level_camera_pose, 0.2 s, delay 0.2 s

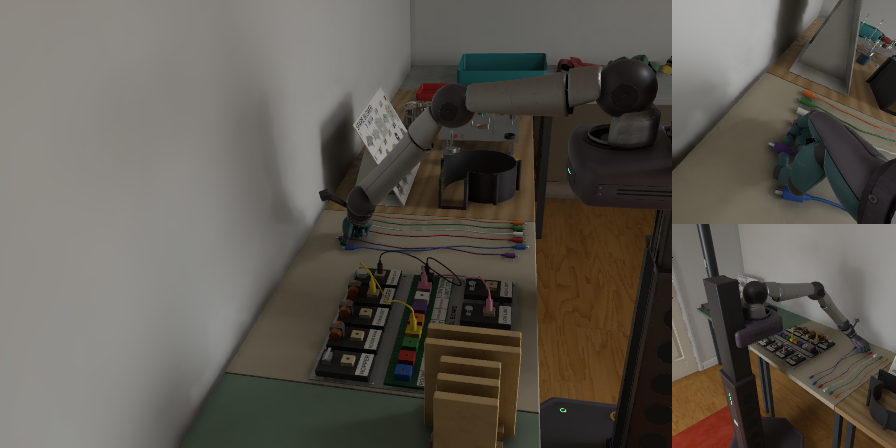R -32 890 1615, -33 94 9, 25 0 97, 2, tips 18 34 105, 18 58 107, 6 43 72, -10 41 64, -22 40 58. Base. Camera 885, -3 46 89, 100 6 0
R492722654467594509525500597002t500500500i500500500m500500500r500500500l500500500 B500500500

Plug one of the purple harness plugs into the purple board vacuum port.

R492722654467594509525500597000t500502500i500497499m501500496r500500495l500500497
